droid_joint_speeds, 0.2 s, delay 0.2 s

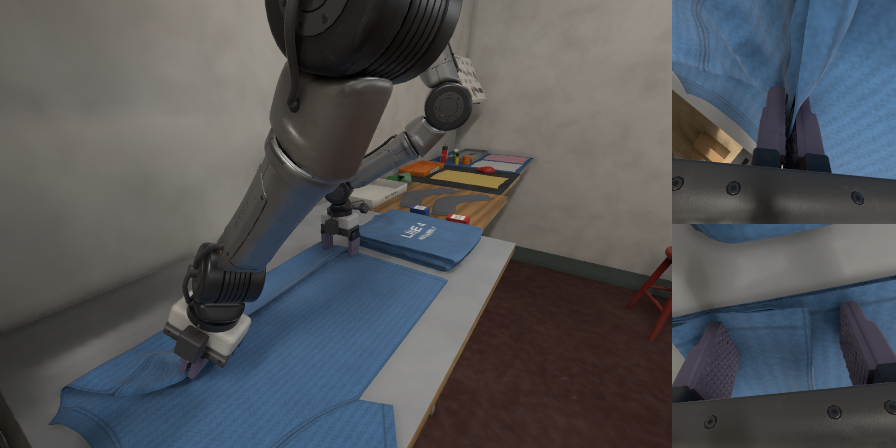R joints -28 12 -20 86 2 -57 -68, 123 -210 819, -3 0 -100, -100 0 3, 78. L joints -52 7 0 93 -24 -19 139, 20 307 864, 39 16 -90, -84 -33 -43, 4. Torso joints 683. Base. Camera -372 499 1232, 54 -75 -37, -81 -58 0

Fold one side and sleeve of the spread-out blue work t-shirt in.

[0.00, 0.00, 0.00, 0.00, 0.00, 0.00, 0.00, 0.17, 0.16, -0.37, 0.38, -0.32, -0.26, 0.42, -0.05, 0.97, 0.000, 0.000, 0.000, 0.00]
